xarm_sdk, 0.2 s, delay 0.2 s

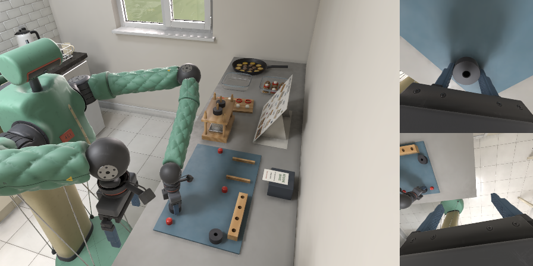R 653 -489 1311, 0 0 -100, 0 -100 0, 110. L 632 -104 887, 0 0 -100, 50 -87 0, 55. Base. Camera 935 -865 1900, -18 78 -60, 98 21 -3
right.set_servo_cartesian([653.2, -489.0, 1311.2, -179.9, 0.1, 0.0])
right.set_gripper_position(850)
left.set_servo_cartesian([632.1, -104.4, 886.6, -179.9, 0.0, 30.1])
left.set_gripper_position(424)
base.move(0.0, 0.0, 0.0)

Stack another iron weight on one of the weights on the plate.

right.set_servo_cartesian([653.2, -489.4, 1311.1, -180.0, 0.1, 0.0])
left.set_servo_cartesian([636.1, -78.1, 921.4, -180.1, 0.0, 30.1])
left.set_gripper_position(348)
